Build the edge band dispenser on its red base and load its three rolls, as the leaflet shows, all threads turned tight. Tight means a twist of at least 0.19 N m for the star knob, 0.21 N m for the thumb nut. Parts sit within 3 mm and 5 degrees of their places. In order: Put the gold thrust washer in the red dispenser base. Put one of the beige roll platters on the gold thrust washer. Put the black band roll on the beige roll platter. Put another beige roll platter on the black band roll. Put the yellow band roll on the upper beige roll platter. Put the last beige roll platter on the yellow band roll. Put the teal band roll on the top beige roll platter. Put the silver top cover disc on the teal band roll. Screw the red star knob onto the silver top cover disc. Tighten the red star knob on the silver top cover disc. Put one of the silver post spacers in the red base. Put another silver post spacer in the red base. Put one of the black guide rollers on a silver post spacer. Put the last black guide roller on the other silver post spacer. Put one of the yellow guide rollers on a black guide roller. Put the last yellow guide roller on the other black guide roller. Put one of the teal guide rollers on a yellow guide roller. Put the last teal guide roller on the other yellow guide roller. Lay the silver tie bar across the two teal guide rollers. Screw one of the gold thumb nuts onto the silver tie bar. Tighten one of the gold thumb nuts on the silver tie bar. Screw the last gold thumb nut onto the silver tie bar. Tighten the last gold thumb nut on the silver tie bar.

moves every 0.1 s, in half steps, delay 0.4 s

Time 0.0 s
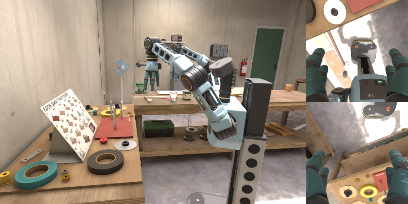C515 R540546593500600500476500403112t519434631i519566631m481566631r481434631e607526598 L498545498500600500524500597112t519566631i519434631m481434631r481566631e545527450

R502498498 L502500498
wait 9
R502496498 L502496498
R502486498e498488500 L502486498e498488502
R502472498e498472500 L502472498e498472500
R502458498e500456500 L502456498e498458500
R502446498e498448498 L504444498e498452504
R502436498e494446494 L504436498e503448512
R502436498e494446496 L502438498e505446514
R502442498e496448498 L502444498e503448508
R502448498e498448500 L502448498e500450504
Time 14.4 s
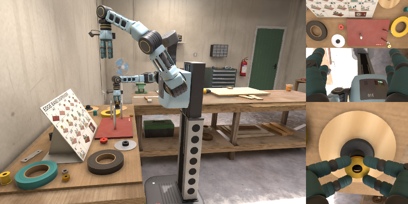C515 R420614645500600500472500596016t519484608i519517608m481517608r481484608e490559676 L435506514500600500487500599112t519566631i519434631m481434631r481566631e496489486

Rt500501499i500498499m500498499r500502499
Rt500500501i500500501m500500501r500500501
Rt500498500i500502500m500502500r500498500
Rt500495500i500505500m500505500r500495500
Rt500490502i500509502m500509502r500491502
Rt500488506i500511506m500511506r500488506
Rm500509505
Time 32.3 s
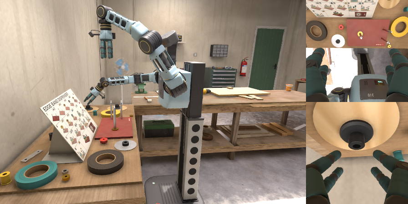C515 R360604633433574498502500400056t519464631i519537631m481536631r481464631e469558661 L435506514500600500487500599112t519566631i519434631m481434631r481566631e496489486

R482540497
R490538497
R498524498
hold
R504500500
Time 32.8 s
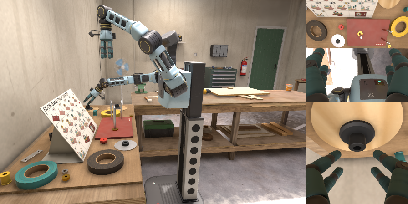C515 R358607633433574498502500400056t519464631i519537631m481536631r481464631e466560659 L435506514500600500487500599112t519566631i519434631m481434631r481566631e496489486

hold
hold
hold
hold
hold
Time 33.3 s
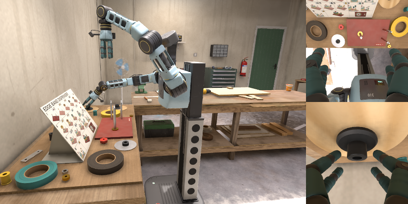C515 R357611633433574499502500400056t519464631i519537631m481536631r481464631e466561658 L435506514500600500487500599112t519566631i519434631m481434631r481566631e496489486

R504496496
hold
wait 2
R500498500t500506500i500494500m500494500r500506500
Rt500512500i500488500m500488500r500512500
Rt500512500i500488500m500488500r500512500
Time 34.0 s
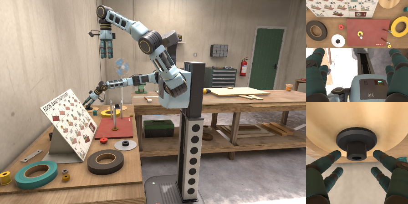C515 R357611633433574499502500400056t519464631i519537631m481536631r481464631e466561658 L435506514500600500487500599112t519566631i519434631m481434631r481566631e496489486

Rt500512500i500487500m500488500r500512500
Rt500503499i500495499m500495499r500505499
Rt500509497i500486496m500486496r500514496
R502498498t500517493i500475489m500477490r500523490
Rt500521491i500469485m500472486r500528486
Rt500520492i500470486m500481490r500519490
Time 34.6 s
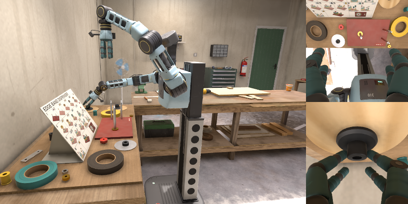C515 R356611633433574499502500400030t519477632i519524632m481522631r481478631e466561658 L435506514500600500487500599112t519566631i519434631m481434631r481566631e496489486

R502492498t500522491i500468485m500486493r500513493
R504474498t500522492r500513494
R504452496
R511432487
R522420473
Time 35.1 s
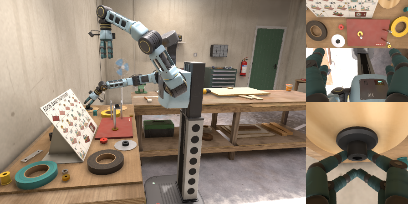C515 R356611633433574499502500400027t519479630i519522631m481505625r481494625e466561658 L435506514500600500487500599112t519566631i519434631m481434631r481566631e496489486

R541414447
R557410424
R570412407e503472508
R578418399e498474502
R581424395500494500500e494478496
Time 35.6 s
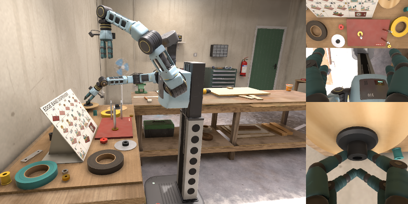C515 R359598629433574499502500400027t519479630i519522631m481505625r481494626e467557660 L435506514500600500487500599112t519566631i519434631m481434631r481566631e496489486

R585430390500486500500e492480495
R585434390500474498500e494480496
R587438388500464498500
R587442388500454498500
R587446386500450500500
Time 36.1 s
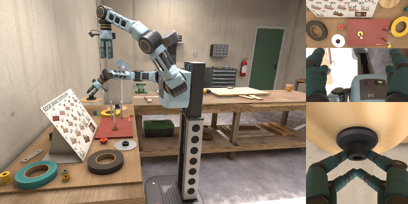C515 R376580608433574497505500400027t519479630i519522631m481505625r481494626e467552662 L435506514500600500487500599112t519566631i519434631m481434631r481566631e496488486

R587450386500446500500
R587456384500444500500
R589462382500442498500
R588466380498442498500e472488466
R588474380498442500500
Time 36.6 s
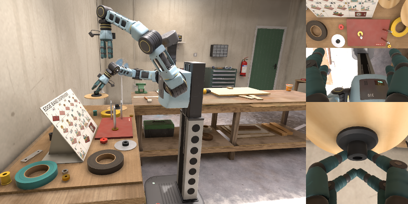C515 R394568583437574476536501407027t519479630i519522631m481505625r481494626e465548660 L435506514500600500487500599112t519566631i519434631m481434631r481566631e496488486

R588480378500444500500
R590484376500448500500
R590488376500454498500
R590494376498464498500
R588498376498472500500
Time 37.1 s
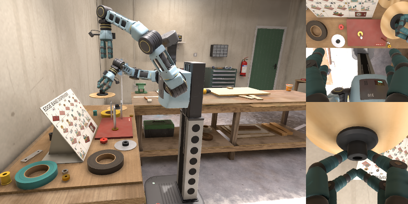C515 R413561556453574452572501430027t519479630i519522631m481505625r481494626e459546651 L435506514500600500487500599112t519566631i519434631m481434631r481566631e496489486

R583502384e470486408
R576508399
R555516426
R535520454
R517514479
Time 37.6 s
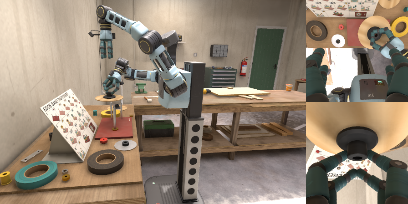C515 R432560529467574442587501451027t519479630i519522631m481505625r481494626e451545633 L435506513500600500487500599112t519566631i519434631m481434631r481566631e496489486

hold
R504500500
hold
hold
hold
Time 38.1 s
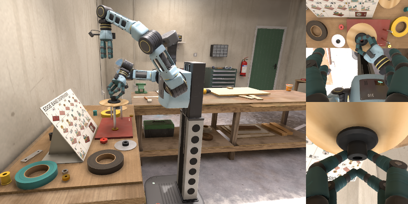C515 R439564518467574441587500451027t519479630i519522631m481505625r481494626e449544623 L435506513500600500487500599112t519566631i519434631m481434631r481566631e496488486

hold
R502500502
R502500504
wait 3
R500516500
R500532500
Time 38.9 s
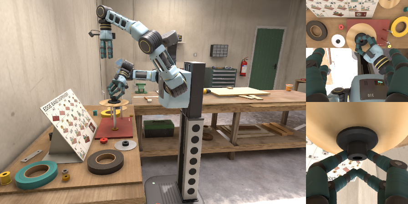C515 R439564519467574441587500451027t519479630i519522631m481505625r481494626e449544624 L435506513500600500487500599112t519566631i519434631m481434631r481566631e496488486

R500544500
R500548502
R502560502
R502572502
R504580502
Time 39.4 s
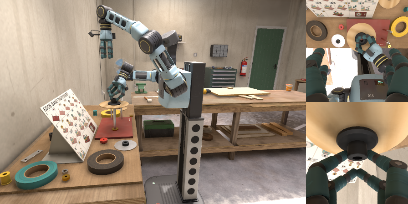C515 R439569519467574441587500451027t519479630i519522631m481505625r481494626e449547624 L435506513500600500487500599112t519566631i519434631m481434631r481566631e496488486

R504582500e505534510
R504584500
R504584500
R504582500
R504578500
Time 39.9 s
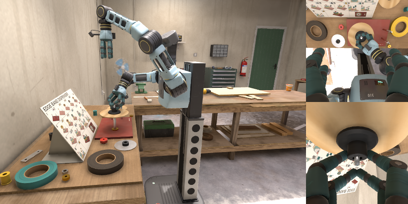C515 R439585519467574441587500451027t519479630i519522631m481505625r481494626e450555626 L435506513500600500487500599112t519566631i519434631m481434631r481566631e496489486

R504566500
R504550500
R504530500
hold
hold
